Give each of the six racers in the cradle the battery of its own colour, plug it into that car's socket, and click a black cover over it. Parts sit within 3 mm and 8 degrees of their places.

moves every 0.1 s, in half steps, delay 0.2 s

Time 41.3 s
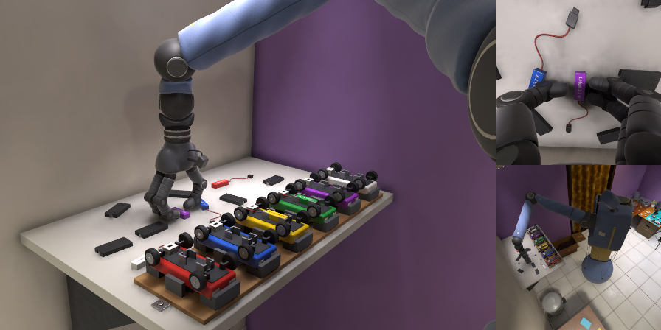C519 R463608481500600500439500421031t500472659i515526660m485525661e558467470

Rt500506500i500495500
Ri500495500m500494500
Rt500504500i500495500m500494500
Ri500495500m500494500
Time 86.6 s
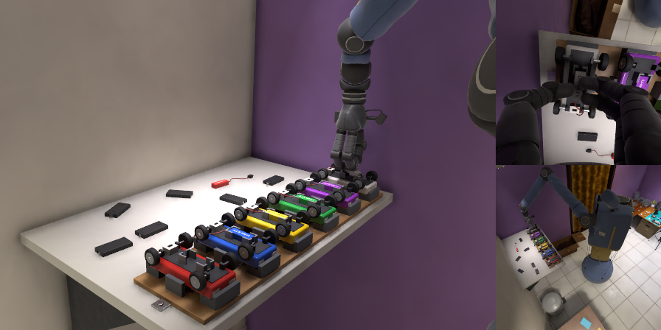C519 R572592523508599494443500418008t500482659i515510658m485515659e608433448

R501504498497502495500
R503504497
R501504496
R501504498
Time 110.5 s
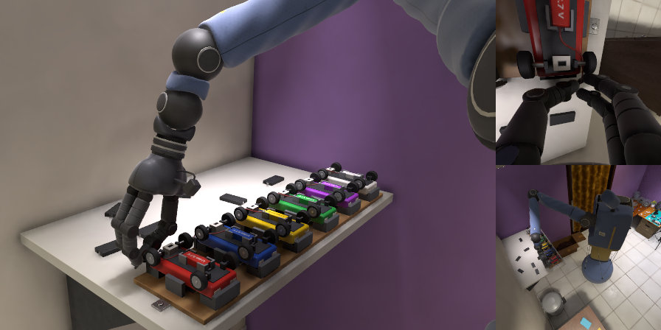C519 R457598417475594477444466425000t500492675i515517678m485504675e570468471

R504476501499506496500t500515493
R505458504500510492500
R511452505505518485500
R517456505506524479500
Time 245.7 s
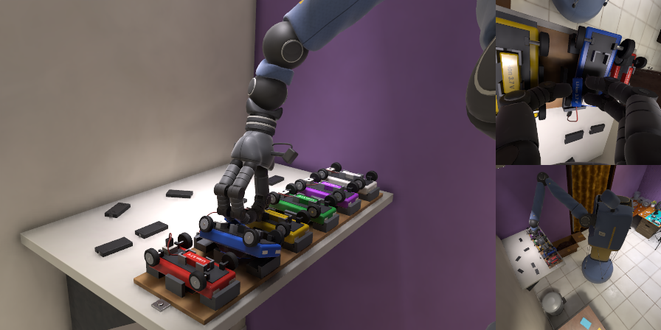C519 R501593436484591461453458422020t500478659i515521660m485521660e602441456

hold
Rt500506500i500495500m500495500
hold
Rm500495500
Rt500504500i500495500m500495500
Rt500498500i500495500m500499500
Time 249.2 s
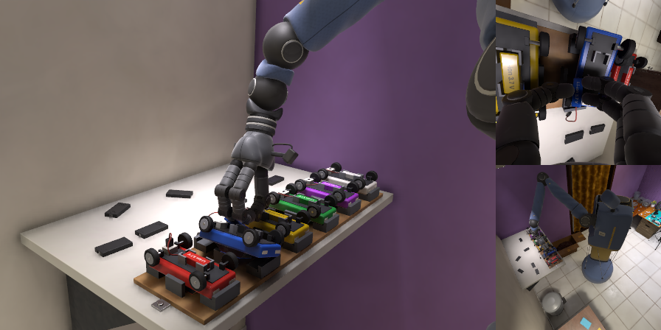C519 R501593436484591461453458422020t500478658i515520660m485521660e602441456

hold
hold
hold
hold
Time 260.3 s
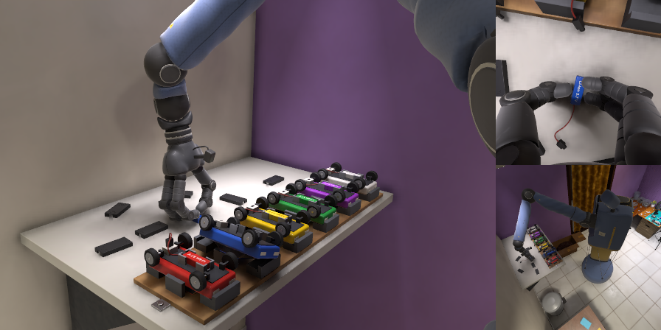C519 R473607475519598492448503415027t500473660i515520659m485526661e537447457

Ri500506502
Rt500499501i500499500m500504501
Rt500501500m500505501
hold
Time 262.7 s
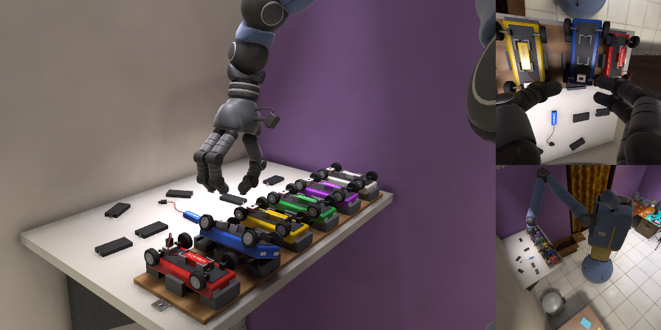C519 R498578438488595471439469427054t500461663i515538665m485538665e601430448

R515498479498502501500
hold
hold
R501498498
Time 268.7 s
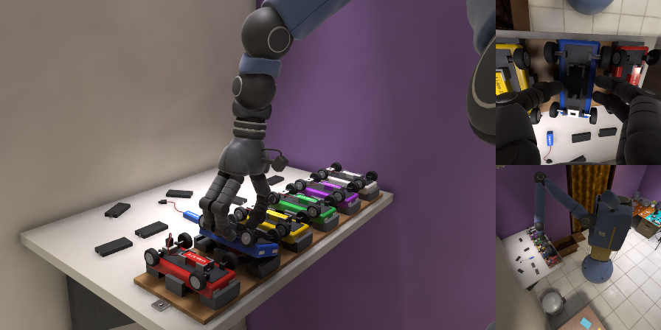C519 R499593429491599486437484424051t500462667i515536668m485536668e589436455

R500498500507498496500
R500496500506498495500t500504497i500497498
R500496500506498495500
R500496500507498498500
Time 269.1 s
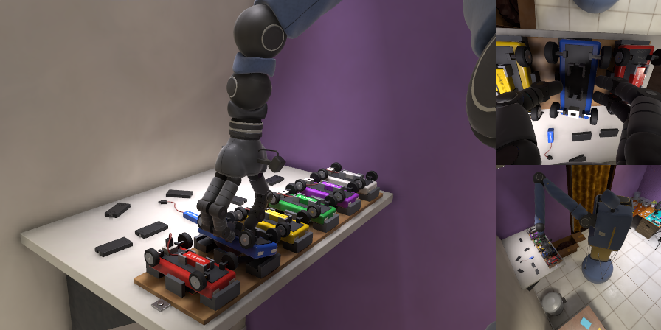C519 R499593430495599491437490423052t500462666i515537667m485536666e585435455

R500496500507498496500t500505498m500497499
R501496498507500496500
R499496498507500496500
R502496501507498496500
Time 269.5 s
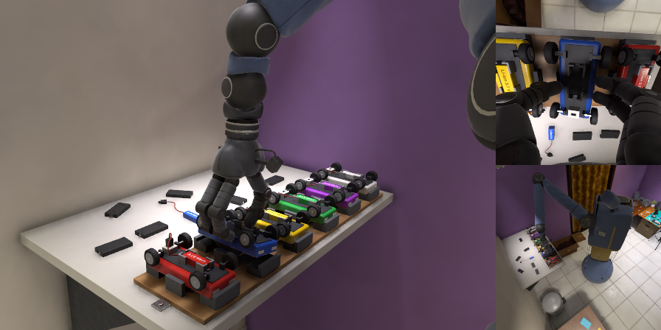C519 R499593430498600495438495422052t500462665i515537666m485536666e581435455

R500496500505498497500
hold
hold
R501496498502500501500
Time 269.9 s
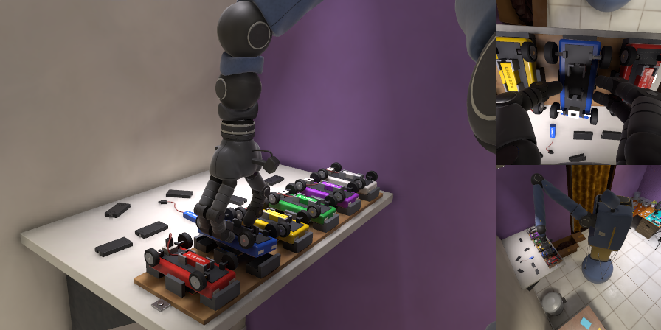C519 R499593431500600500439500421052t500462665i515537666m485536666e578435455

hold
hold
R501496498501500498500
R500498494509496492500
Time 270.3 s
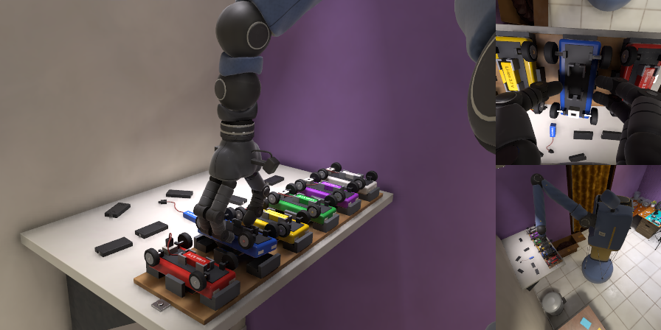C519 R498593431500600500439500421052t500462665i515537666m485536666e577435455

R497502489519494487500e435526516
R499504491516496488500e454542526
R501506496e488542526
R502506499
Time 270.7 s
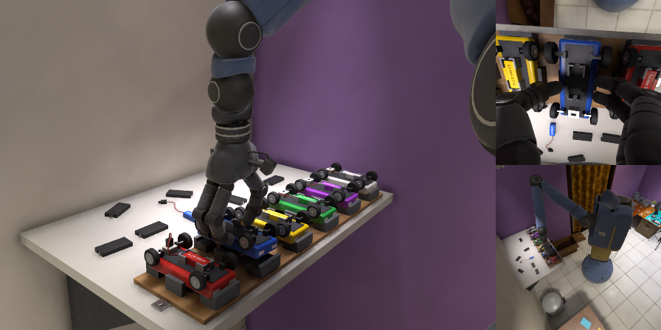C519 R498594430507599509441512420052t500462665i515537666m485536666e568439457

R503504497
R501504496
R501506498
R502508499
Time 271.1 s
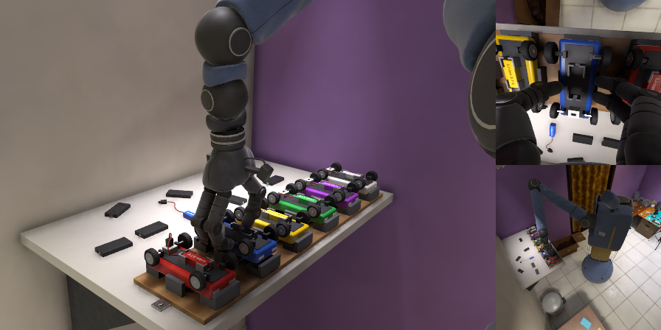C519 R498595430507599510441512420052t500462665i515537666m485536666e568442459

R502506499
R502502499
hold
hold
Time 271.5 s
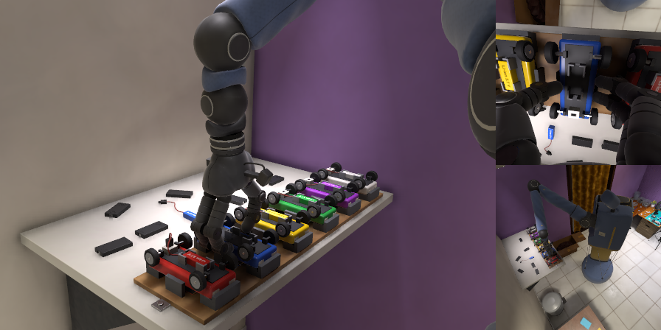C519 R498597430507599510441512420052t500462665i515537666m485536666e567443460

R501496498
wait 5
Rt500503499i500499500m500499500
R502494499t500499500i500499500m500499500
R502492499t500499502i500502503m500502503
R501488496t500497505i500503505m500503505
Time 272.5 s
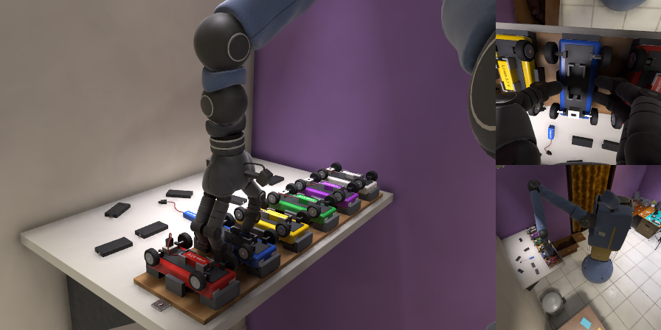C519 R498597430507599510441512420053t500461665i515537666m485537666e567443460

R501486496t500497506i500504507m500504507
R501482498t500495507i500505506m500505506
R502474499t500496504m500504504
R502466499
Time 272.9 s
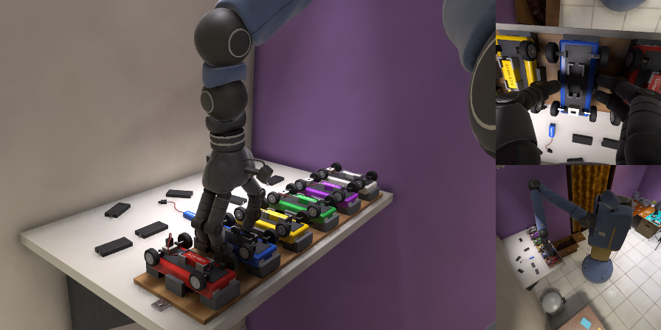C519 R498594430507599510441512420061t500457671i515542673m485541673e568441459

R501454498i500501501
R501450496t500499500
R501464496
hold
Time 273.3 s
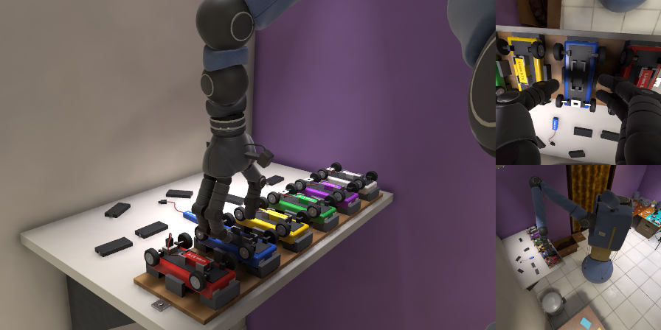C519 R498586430507599510441512420067t500455674i515544675m485544675e572435455

hold
hold
hold
hold
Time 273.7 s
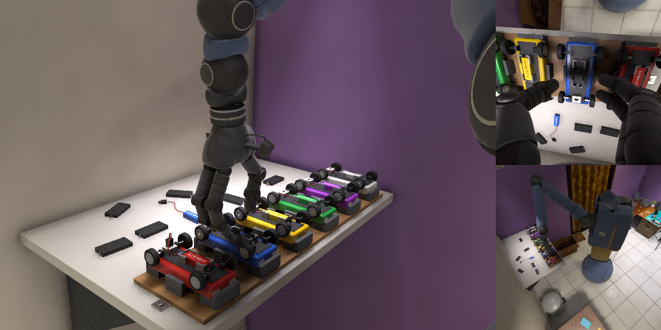C519 R498585430507599510441512420068t500454674i515544675m485544675e573435455

hold
hold
hold
R492488512498500501500t500505493i500492487m500492487
R482480532t500511487i500488485m500488485
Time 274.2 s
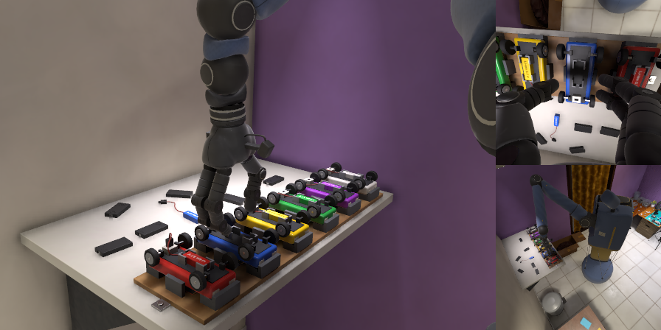C519 R498585430507599510441512420067t500454674i515544675m485544675e573435455

R469482560497502503500t500512486i500489487m500489487
R458492577497502503500t500509491i500490495m500490495e502510507
R450498589496502505500m500497499e493516510
R449498593496500505500t500502499m500495500
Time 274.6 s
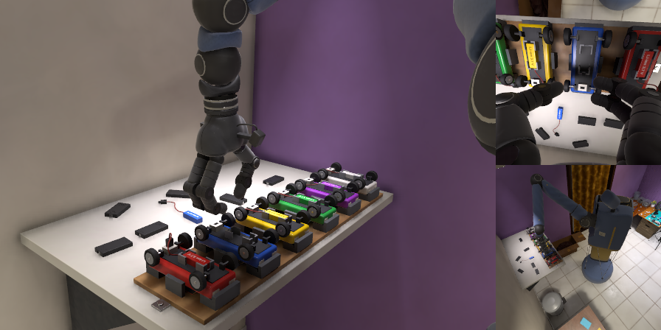C519 R491582441506600507440509420041t500467660i515531661m485531660e575435455

R448496595496500505500t500503500
R449498593496502505500t500494504i500499500m500499500
R452506590496502505500t500499500i500497499m500496499
R456518583498500506500t500504499i500499500m500499500
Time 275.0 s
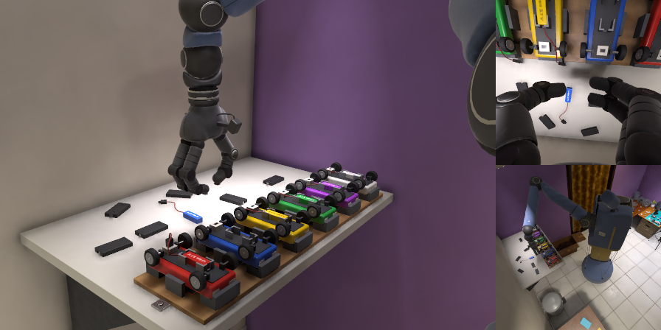C519 R480582461503600502439504421035t500469659i515526661m485527660e572439458

R469542560499500504500
R483560535i500501500e469552526
R494558513501502502500e477542520
R499542502
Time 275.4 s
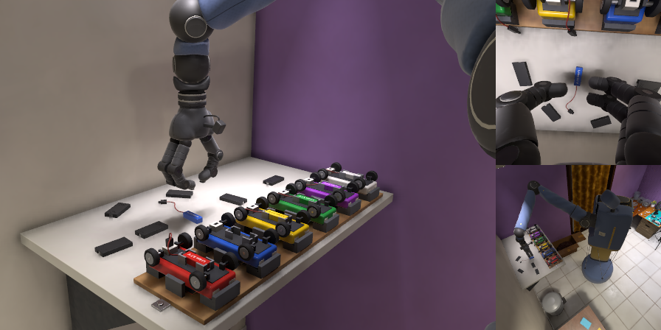C519 R473591475501600499439500421030t500472659i515525660m485525660e566448463

R503520497
hold
hold
hold
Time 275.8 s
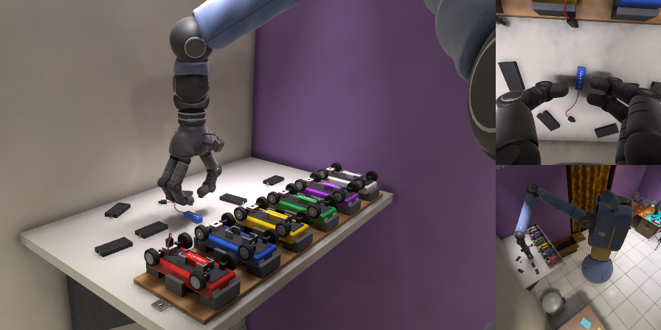C519 R472597476500600500438500421030t500473659i515526660m485525660e565452464

hold
R501496498
hold
R501496498
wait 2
R502520494500508500500
R501542490500518500500
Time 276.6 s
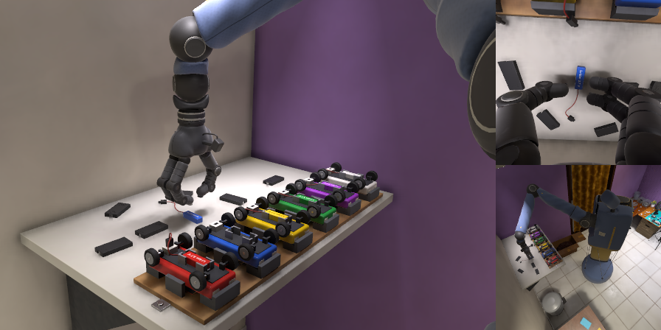C519 R472597476500600500438500421030t500473659i515526660m485525660e565452464

R502550492500514500500
R503540497500506500500
R503520497
hold
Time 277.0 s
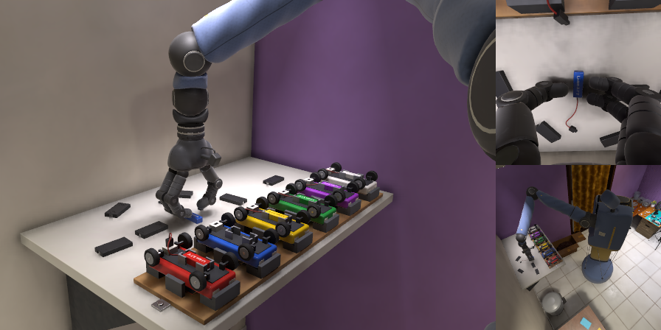C519 R472608475501600499432500427030t500473659i515526660m485525660e563459468

R501496498
hold
hold
hold
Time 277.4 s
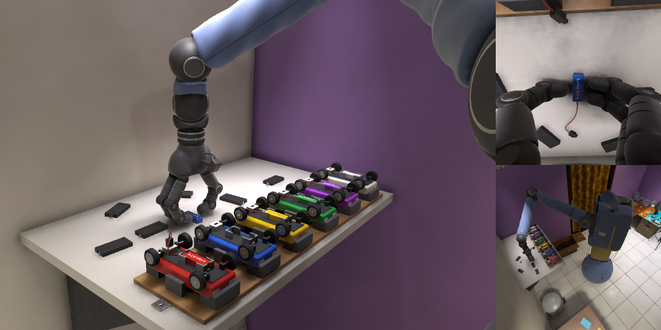C519 R472608475500600500432500427030t500473659i515526660m485525660e563460468

Rt500504500i500495500m500495500
hold
Rt500504500i500495500m500495500
Rt500503500i500495500m500495500
R502496499t500503500i500495500m500495500
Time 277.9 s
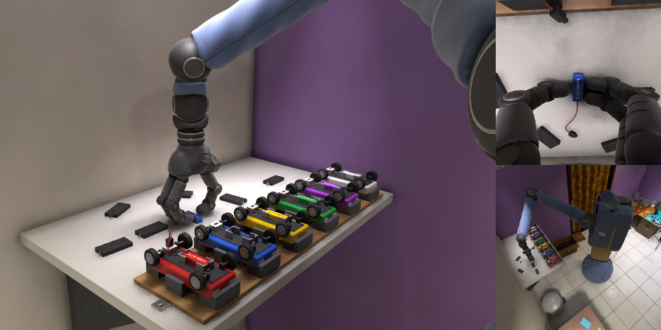C519 R472608474500600500432500427022t500477659i515521660m485520660e563460468

Rt500503500i500495500m500495500
Rt500504500i500495500m500495500
Rt500504500i500495500m500495500
Rt500504500i500495500m500495500
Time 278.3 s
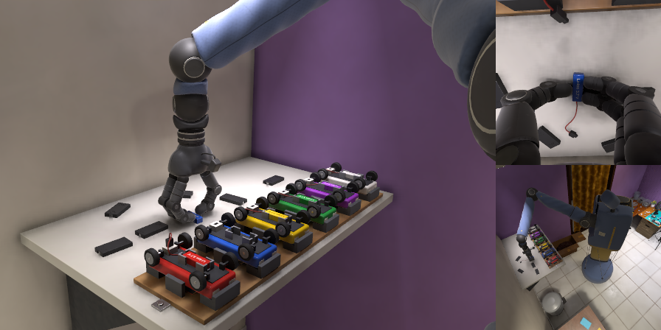C519 R472608475500600500432500427013t500480659i515516660m485515660e563460468

Rt500500499i500499499m500499499
Rt500502498i500498498m500498498
hold
R501486496t500505498i500497499m500497499
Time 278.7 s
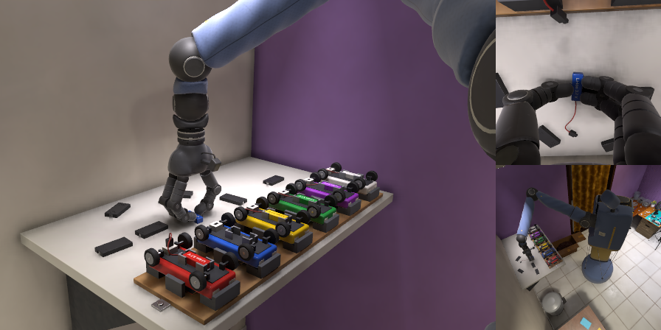C519 R472608475500600500432500427011t500480659i515514660m485514660e563460468

R501462496m500496499
R501432490500496500500i500496499
R500408481500492500500t500506497i500495498m500495498
R500396473500486500500e513438471
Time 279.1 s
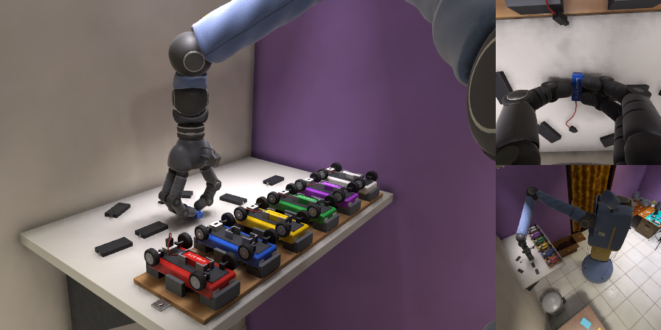C519 R472601474500600500433500426010t500481659i515514660m485514661e565455466

R500394465500484500500e514436467
R505406449500478500500e516442467
R513424429498470499500e519450472
R525452411498466499500e519464479
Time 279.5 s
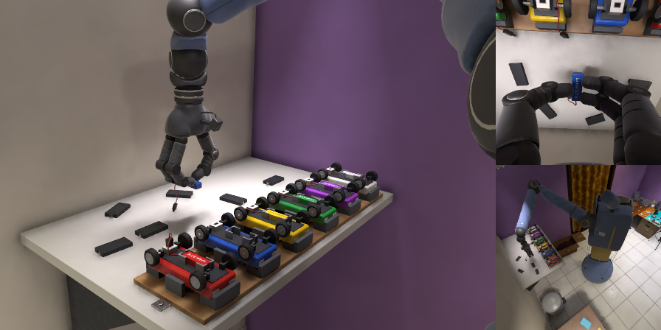C519 R472578465500600501445500417010t500481659i515514660m485514661e570441459

R532478401498466499500e519476485
R540496403498470499500
R543500413498476499500
R542500431498482499500
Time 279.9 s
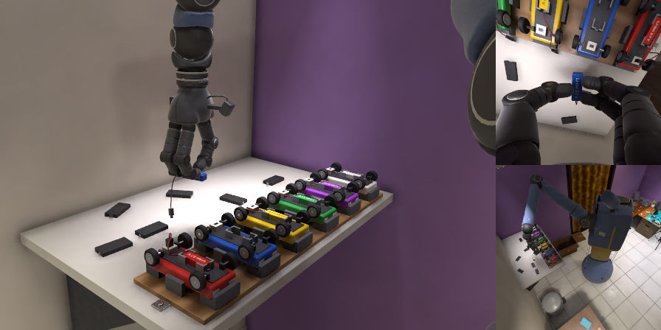C519 R479574445500600501466501406010t500481659i515514660m485514661e574433454

R535498448498488499500
R523498467
R510498486
hold
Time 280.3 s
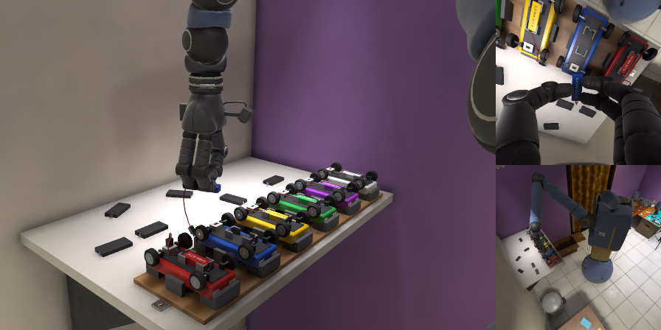C519 R485574436500600501473501404010t500481659i515514660m485514661e578432453

hold
hold
R512514493
R522532488
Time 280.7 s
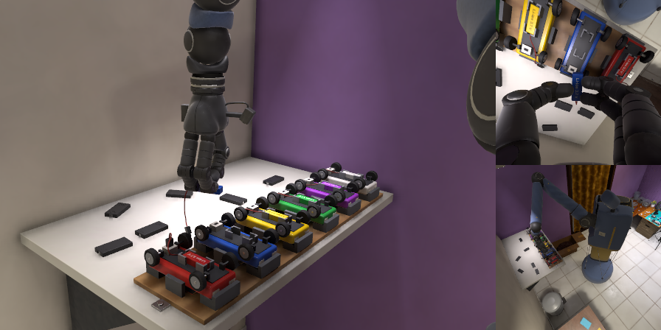C519 R485574436500600500472500404010t500481659i515514660m485514661e579432453

R529540486500504500500
R531536487500510500500
R534532483500518500500
R537530482500526500500
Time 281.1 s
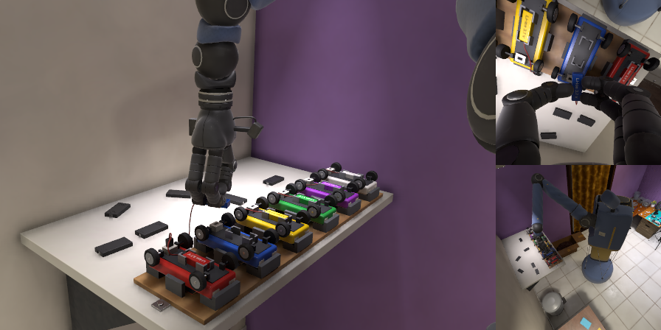C519 R491583433500600500468500405010t500481659i515514660m485514661e579436455

R537526480500530500500e511508505
R536522484500530500500
R534516485500530500500
R527512487500526500500
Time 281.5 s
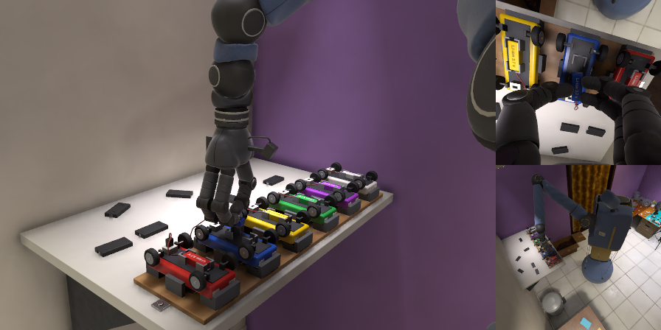C519 R498589430500600500450500413010t500481659i515514660m485514661e582437456

R517506493501516498500
hold
R501498498500500500500
hold
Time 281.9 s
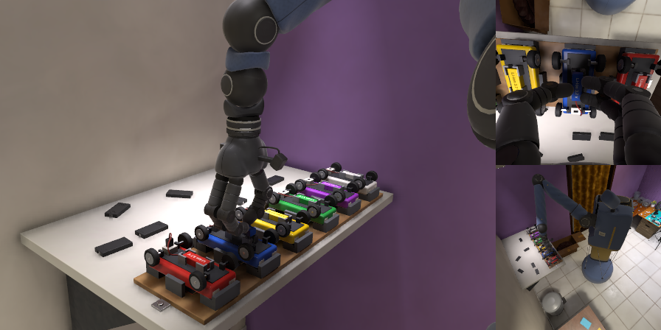C519 R501591429501600500440500420010t500481659i515514660m485514661e583438457

hold
hold
hold
hold
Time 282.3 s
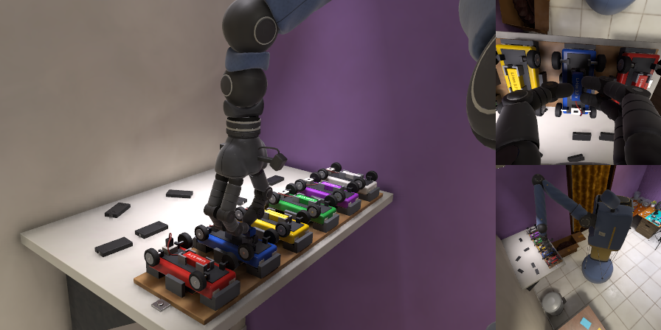C519 R501591429500600500440500420010t500481659i515514660m485514661e583438457

hold
R501498496500502500500
R501502496
R501506498
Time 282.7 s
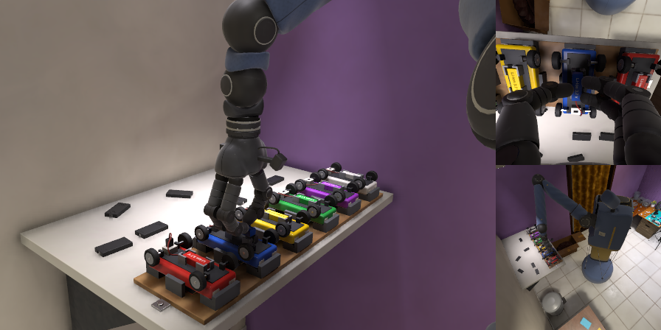C519 R501591429500600499440500420010t500481659i515514660m485514661e583438457

R501506498
R502506499
hold
hold
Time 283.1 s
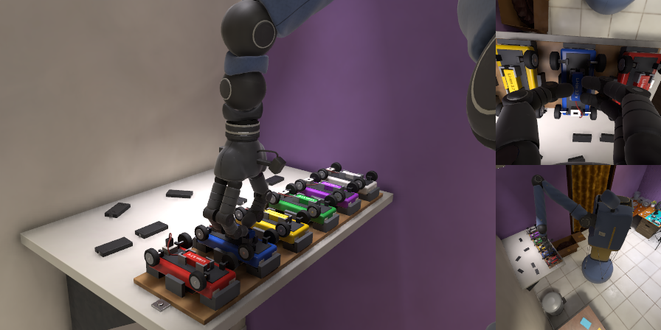C519 R501593429500600499439500420010t500481659i515514660m485514661e582440458

hold
Rt500503499i500497499m500497499
R501494498t500501500i500499500m500499500
R501490498t500499500i500501500m500501500
R499480498t500497500i500503500m500503500
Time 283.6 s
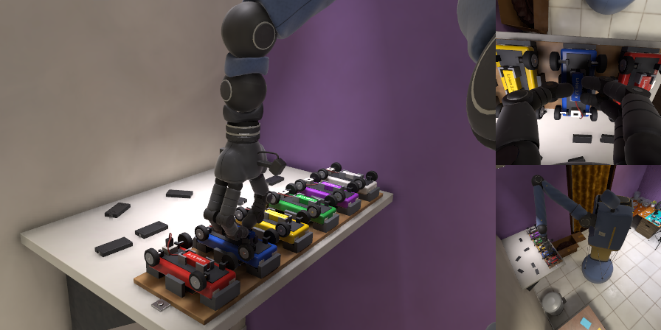C519 R501593429500600499439500420010t500481659i515514661m485514661e582440458

R491454501t500495500i500505500m500505500
R477432508t500491500i500512500m500512500
R443444522t500494499
R411474538t500497499i500507499m500507499e443514514
